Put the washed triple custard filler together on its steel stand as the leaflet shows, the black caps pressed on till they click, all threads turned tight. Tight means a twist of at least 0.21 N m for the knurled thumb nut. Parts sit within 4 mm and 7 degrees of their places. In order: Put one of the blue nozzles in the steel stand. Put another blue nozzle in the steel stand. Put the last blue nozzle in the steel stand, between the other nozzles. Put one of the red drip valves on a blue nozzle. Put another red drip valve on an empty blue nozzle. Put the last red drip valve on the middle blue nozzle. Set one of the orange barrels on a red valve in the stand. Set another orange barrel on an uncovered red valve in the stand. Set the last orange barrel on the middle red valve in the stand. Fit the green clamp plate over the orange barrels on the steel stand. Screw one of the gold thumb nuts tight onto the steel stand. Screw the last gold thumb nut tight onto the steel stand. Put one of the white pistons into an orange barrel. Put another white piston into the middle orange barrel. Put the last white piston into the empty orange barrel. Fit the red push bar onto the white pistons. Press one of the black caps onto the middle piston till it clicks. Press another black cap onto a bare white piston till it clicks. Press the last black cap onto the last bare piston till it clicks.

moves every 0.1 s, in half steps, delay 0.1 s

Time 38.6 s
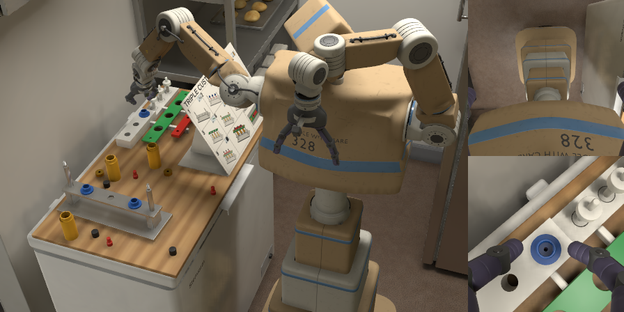C539 R402820735478584550592500539041t500471646i500528646e448718679 L534740546500600500407500536126t500575646i500426647e596681569

hold
hold
hold
R500514500
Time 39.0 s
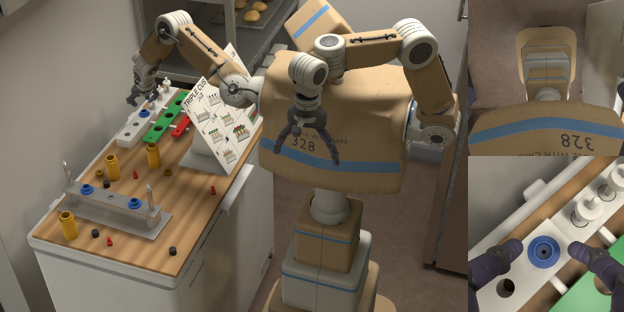C539 R402821735478583551592500539041t500471646i500528646e448719680 L534740546500600500407500536126t500575646i500426647e596681569

R500532500
R500540498
R502538498
R504532499
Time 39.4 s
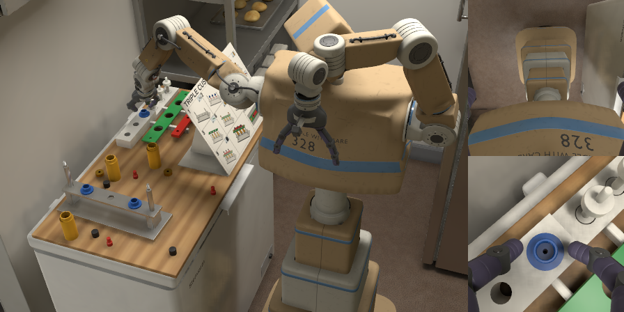C539 R402829735479583551592500539041t500471646i500528646e445725680 L534740546500600500407500536126t500575646i500426647e596681569

R504524501
R502512500
R502502498498500500500
R502502498i500501501
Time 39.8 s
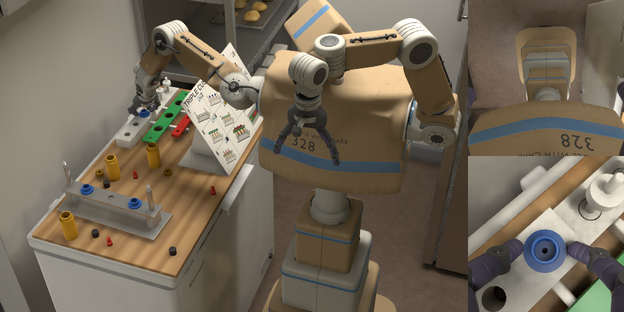C539 R402832735478583551592500539040t500471646i500528646e444728680 L534740545500600500407500536126t500575646i500426647e596681569

Rt500500501
R502500498t500504501i500497501
R502496498i500496501
R502490498t500505500
R504490501t500506500i500495500
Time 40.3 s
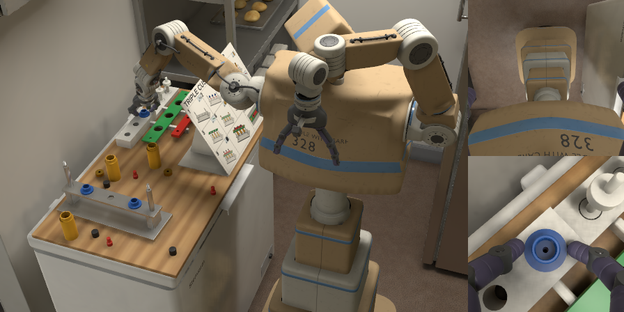C539 R402832735479584550592500539036t500474647i500526647e444727680 L534740546500600500407500536126t500575646i500426647e596681569

Rt500506500i500494500
Rt500506500i500494500
Rt500506500i500494500
Rt500502499i500498499
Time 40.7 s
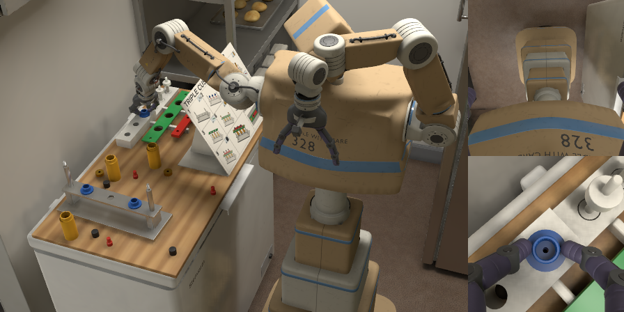C539 R402831735479584550592500539025t500480647i500521647e444727680 L534740546500600500407500536126t500575646i500426647e596681569

Rt500505498i500491497
Rt500509496i500485494
Rt500511496i500482493
Rt500511496
